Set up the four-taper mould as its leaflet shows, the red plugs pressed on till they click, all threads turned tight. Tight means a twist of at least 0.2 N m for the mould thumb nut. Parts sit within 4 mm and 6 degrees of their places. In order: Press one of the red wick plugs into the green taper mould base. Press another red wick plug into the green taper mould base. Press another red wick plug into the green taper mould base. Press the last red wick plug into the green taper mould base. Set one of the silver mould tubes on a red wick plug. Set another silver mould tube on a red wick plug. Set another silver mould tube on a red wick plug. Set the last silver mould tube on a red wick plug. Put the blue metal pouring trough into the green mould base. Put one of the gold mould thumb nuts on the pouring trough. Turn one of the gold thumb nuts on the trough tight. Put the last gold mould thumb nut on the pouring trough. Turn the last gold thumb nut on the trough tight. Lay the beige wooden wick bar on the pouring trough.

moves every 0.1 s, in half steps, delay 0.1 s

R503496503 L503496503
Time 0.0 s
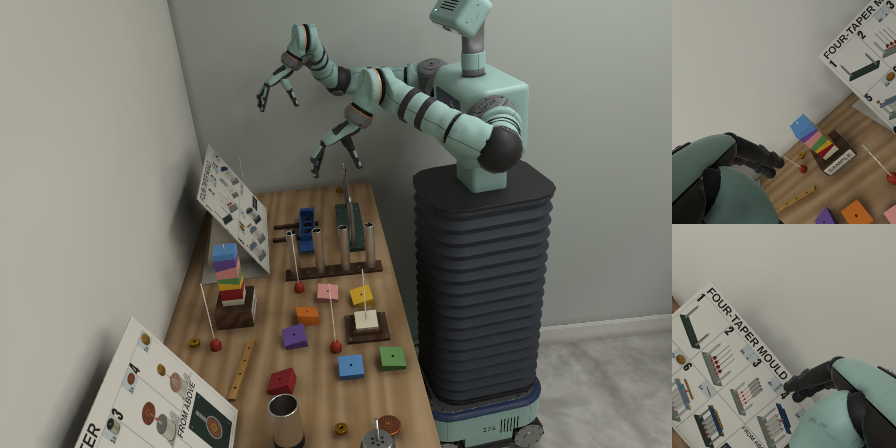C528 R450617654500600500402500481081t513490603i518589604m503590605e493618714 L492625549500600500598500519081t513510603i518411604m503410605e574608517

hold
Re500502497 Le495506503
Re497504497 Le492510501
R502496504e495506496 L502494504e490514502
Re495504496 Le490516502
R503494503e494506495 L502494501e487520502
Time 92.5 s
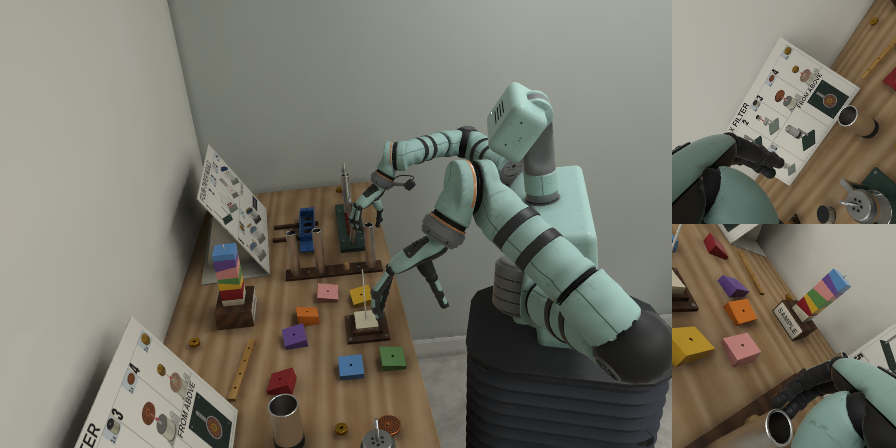C528 R508685588501600500407500464039t512513604i520565606m506565605e584653645 L520633427503598479599499510081t513510603i518411604m503410605e586625390

Rt500505500i500494500m500495500
Rt500504500i500494500m500495500
Rt500504500i500493500m500495500
Rt500504500i500493499m500495500
Rt500499500i500498499m500495500
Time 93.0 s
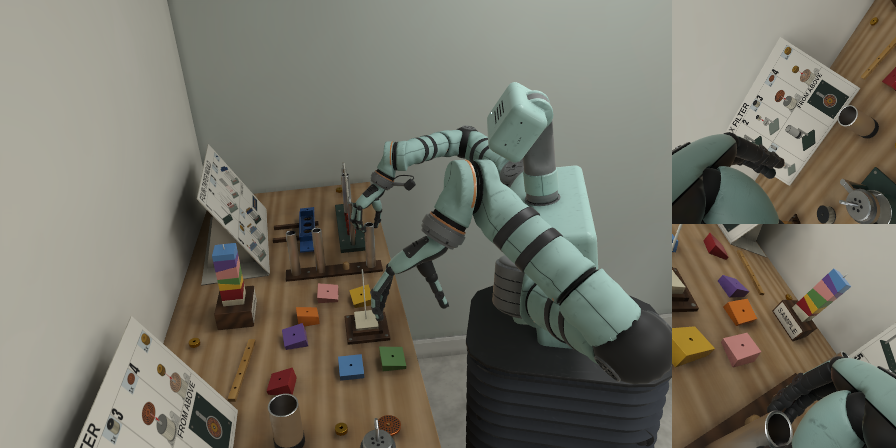C528 R508685588501600500407500464024t512520605i520555606m506557605e584653645 L520633427503598479599499510081t513510603i518411604m503410605e586625390

Rm500495500
Rt501505499i499497499m500499499
Rt501514497i499494499m499498499
Rt502519496i499492498m499496498
Rt501516496m499494498
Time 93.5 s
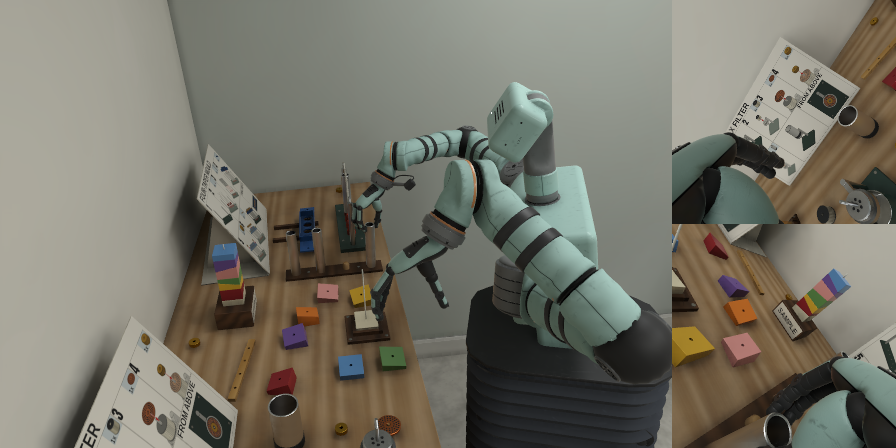C528 R508685588501600500407500464021t512520604i520553605m506554605e584653645 L520633427503598479599499510081t513510603i518411604m503410605e586625390

Ri498490497
hold
hold
R503476500
R503452500
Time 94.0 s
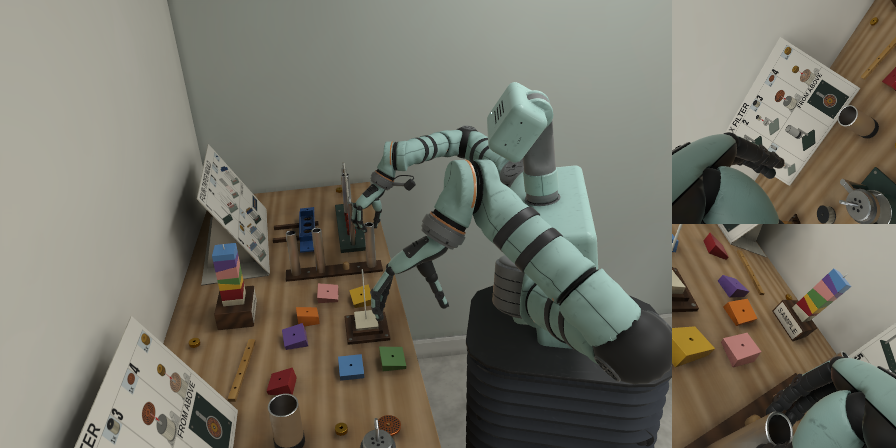C528 R508685588501600500407501464019t512522604i520553605m505554605e584653645 L520633427503598479599499510081t513510603i518411604m503410605e586625390

R503436500
R503424500t502515496m500493497
R501416498t502517495i498489497
R500412500t503519494i498488496m500492496
R502410501t503520494
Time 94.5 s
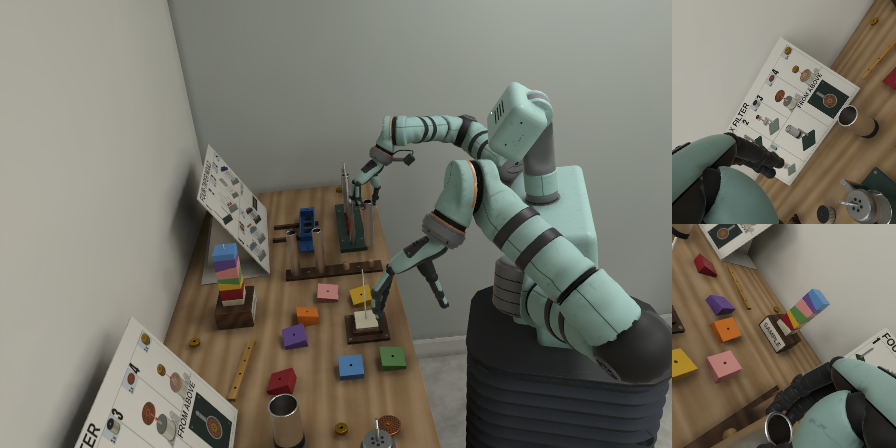C528 R508666588501600500407500464019t512522604i520553606m505553605e582644644 L520633426503598479599499510081t513510603i518411604m503410605e586625390

R503408500m500492497
R503408500i498488496
R502408504
R498410517500502500500
R495412533
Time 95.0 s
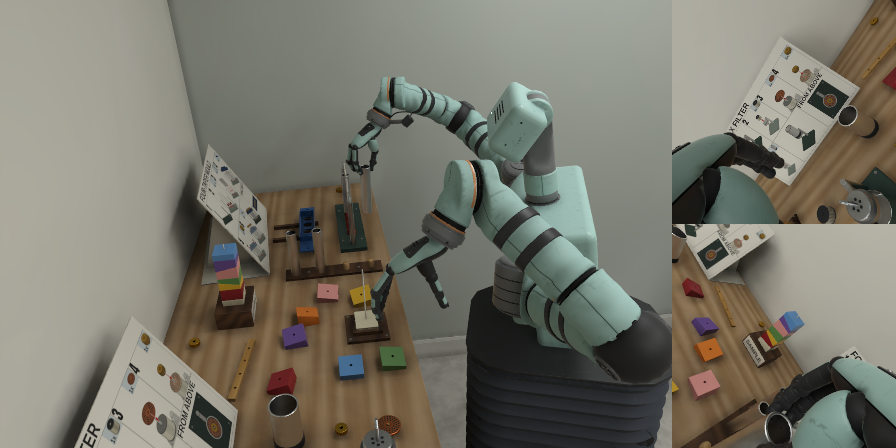C528 R507641589501600500407501464019t512522604i520553606m505553605e578632641 L520633426503598479599499510081t513510603i518411604m503410605e586625390

R490424557502504501500
R485440579502508501500
R482462598500508500500
R479482611500508500500
R478494615502510501500
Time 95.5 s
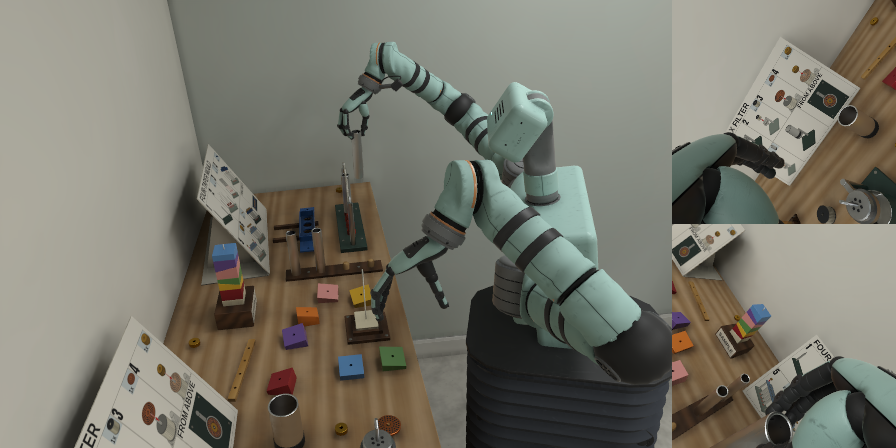C528 R503625609501600499405501469019t512522604i520553606m505553605e578626639 L520633426503598479599499510081t513510603i518411604m503410605e586625390

R476498617502510501500
R478500615502510501500
R479502614504510501500
R479506611504510501500
R479516601503510500500
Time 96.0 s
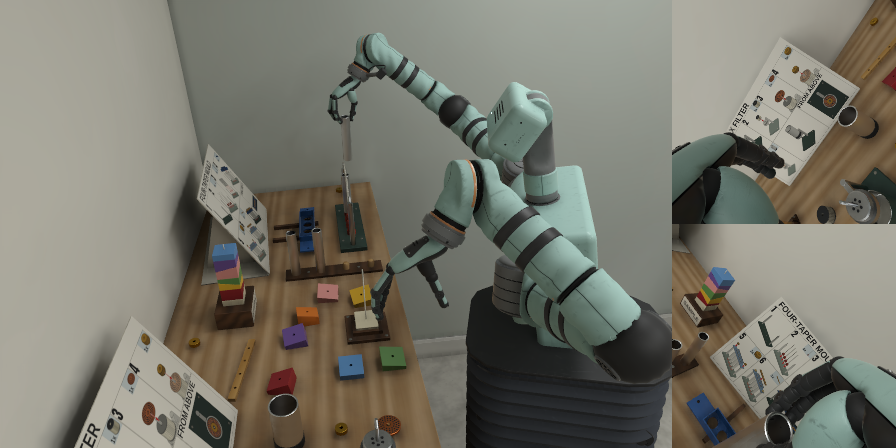C528 R496626641501600499403500477019t512522604i520553606m505553605e574627637 L520633427503598479599499510081t513510603i518411604m503410605e586626390

R487534568
R495544533
R501530511
R503508503
R503498500502502501500t502520494i498487495
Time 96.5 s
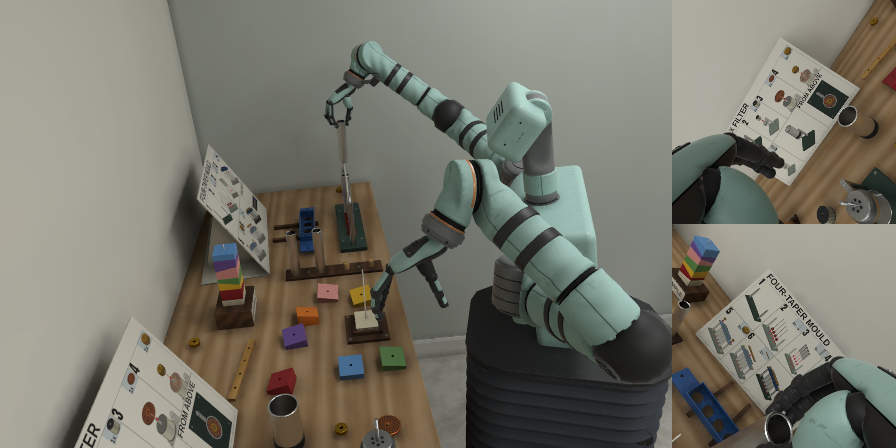C528 R493634653501600499402501480019t512522604i520553606m505553605e570629636 L520633427503598479599499510081t513510603i518411604m503410605e586626390

hold
hold
hold
hold
R503516497498500499500
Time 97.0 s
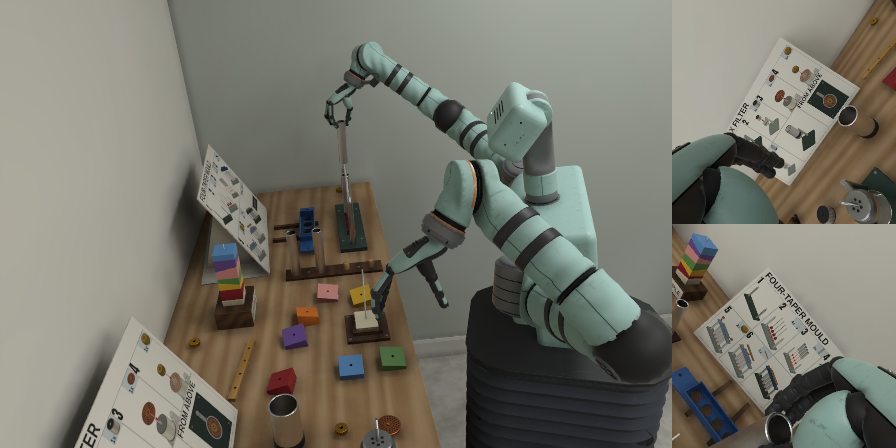C528 R493634653500600500402500481019t511521604i521552605m505553605e571630637 L520633427503598479599499510081t513510603i518411604m503410605e586625390

R503538497497500497500
R503556497
R503568500
R503574500
R503576500
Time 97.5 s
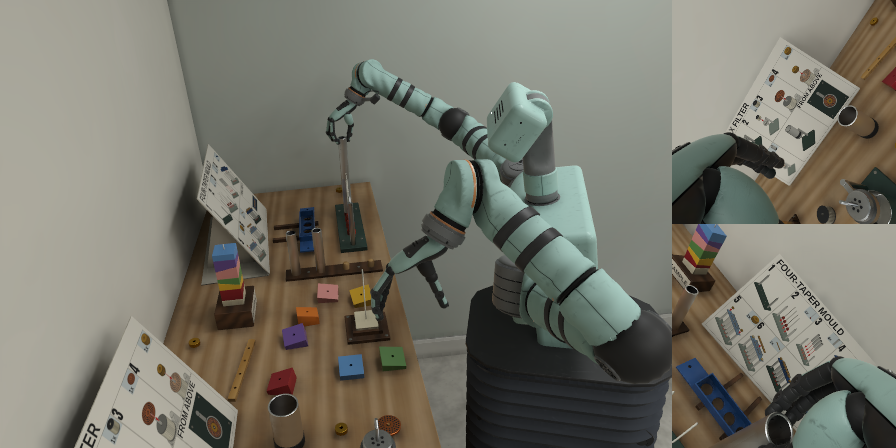C528 R493648653502600499402501481019t511521604i521552605m505553605e575637641 L520633427503598479599499510081t513510603i518411604m503410605e586626390

R503576500
R503574497
R503574500
R503572500t504521493
R501560498
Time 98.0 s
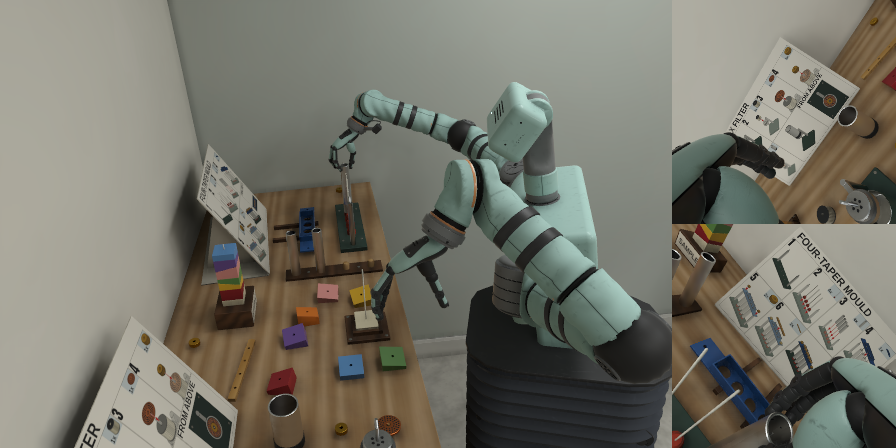C528 R493670653502600499402501481019t511521604i521552605m505553605e581647645 L520633427503598479599499510081t513510603i518411604m503410605e586625390

R501542498
R503530497
R503520497
R503510500
hold
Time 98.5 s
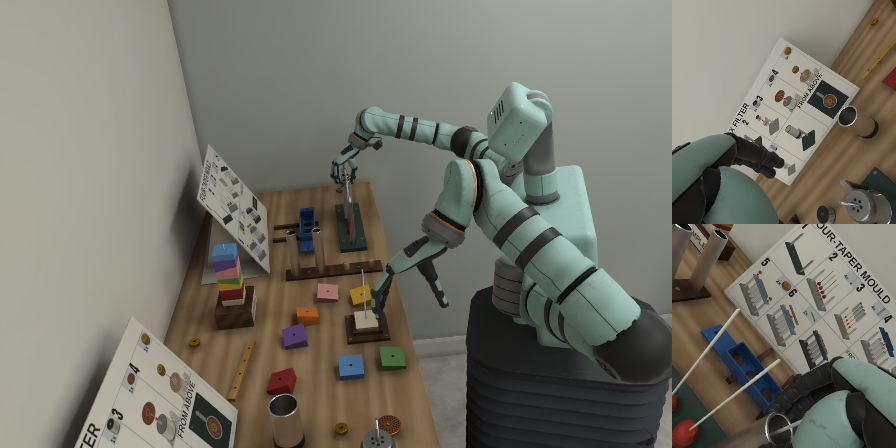C528 R493681653502600498402501481018t511522604i521552605m505553605e584653645 L520633427503598479599499510081t513510603i518411604m503410605e586625390

hold
Rt505520494i497487495
Rt504515496i497490497m500494498
Rt501505499i499496499m500498499
R501496498t499500500i501500500m500501500
Rt499499500i501501500m500502500
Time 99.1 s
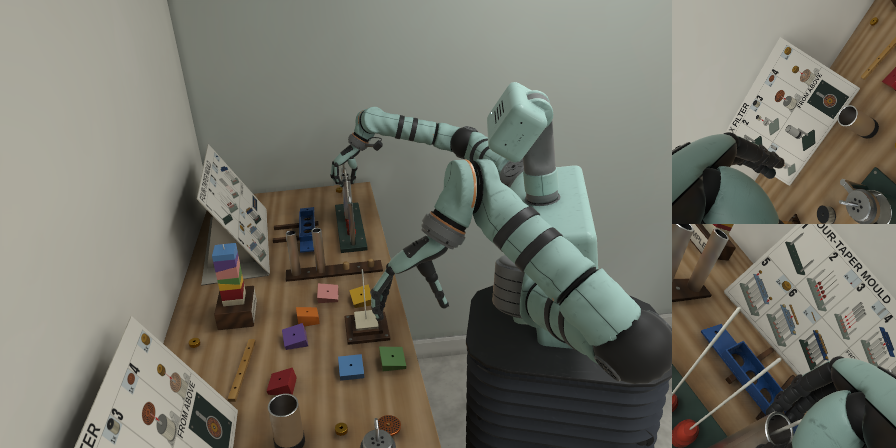C528 R493681653502600498402501481020t512521604i520553606m505553605e584653645 L520633427503598479599499510081t513510603i518411604m503410605e586625390

R503496500t499499500i500502500m500502500
Rt500498500i500502500m500503500
Rt500495499i500507499m500506500
Rt501492499i500511499m500509500
R501494498t501495500i499509500
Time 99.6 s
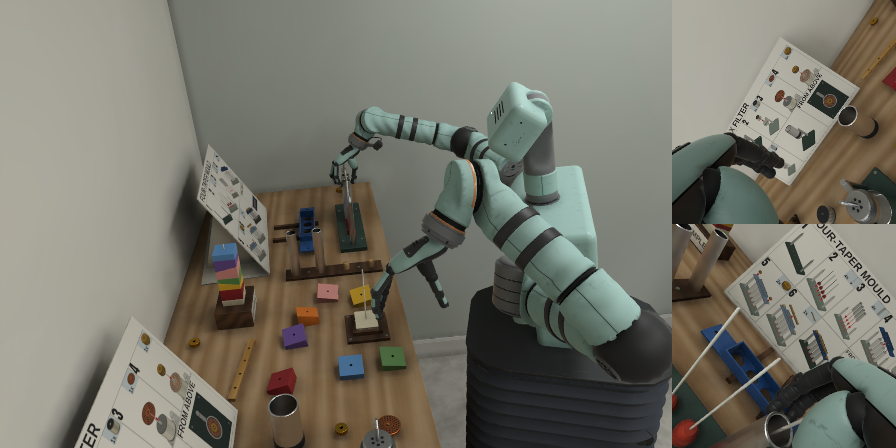C528 R493681653502600498402501481027t511517604i521556605m505558605e584653645 L520633427503598479599499510081t513510603i518411604m503410605e586625390

R501478498m501505500
R501460498
R503450500
R504446498t501501500
R503444497
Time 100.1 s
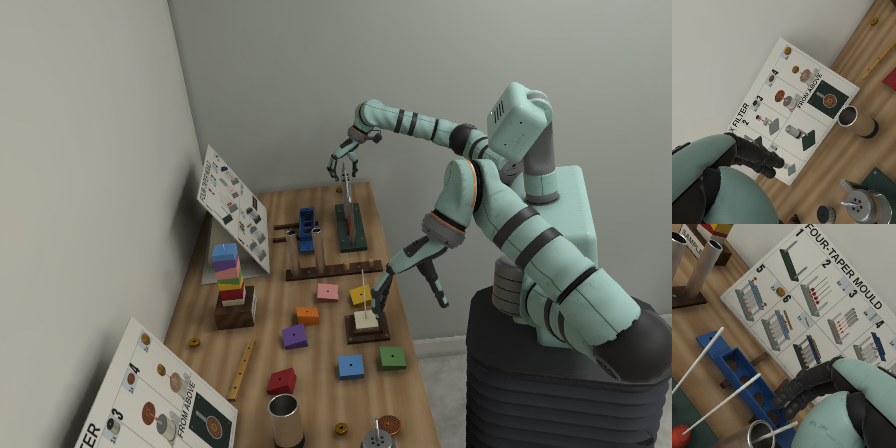C528 R493674653502600498402501481041t512512604i520565605m506566605e583650645 L520633427503598479599499510081t513510603i518411604m503410605e586625390

R500442497
R493438486
R485440469500504500500
R471456441500508500500
R460476418500512500500
